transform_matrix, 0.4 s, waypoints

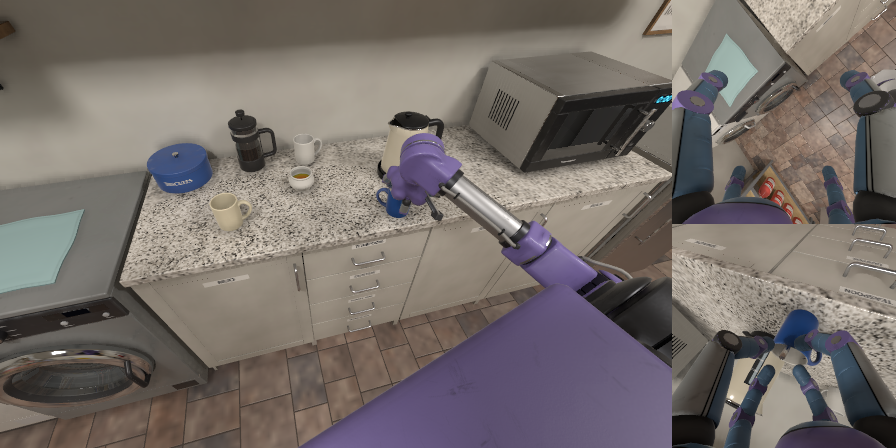R 566 -536 127, 45 -42 -79, 74 67 7, 45, tips 0 -32 179, 34 0 179, 0 33 179, -33 0 178. L 467 405 401, 43 -1 -90, -17 -98 -7, 195, tips 0 110 179, 110 0 179, 0 -110 179, -110 0 179. Camera 91 -38 670, 61 -33 -72, -47 -88 0
right matrix: -0.499 0.739 0.453 0.566 0.614 0.670 -0.416 -0.536 -0.611 0.070 -0.788 0.127; gripper: 0.045; thumb: 0.000 -0.032 0.179; index: 0.034 0.000 0.179; middle: 0.000 0.033 0.179; ring: -0.033 0.000 0.178
left matrix: 0.887 -0.168 0.430 0.467 -0.183 -0.983 -0.006 0.405 0.424 -0.073 -0.903 0.401; gripper: 0.195; thumb: 0.000 0.110 0.179; index: 0.110 0.000 0.179; middle: 0.000 -0.110 0.179; ring: -0.110 0.000 0.179

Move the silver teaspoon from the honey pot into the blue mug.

right matrix: -0.501 0.739 0.451 0.545 0.614 0.671 -0.416 -0.524 -0.609 0.069 -0.790 0.175; gripper: 0.079; thumb: 0.000 -0.049 0.179; index: 0.049 0.000 0.179; middle: 0.000 0.050 0.179; ring: -0.050 0.000 0.178
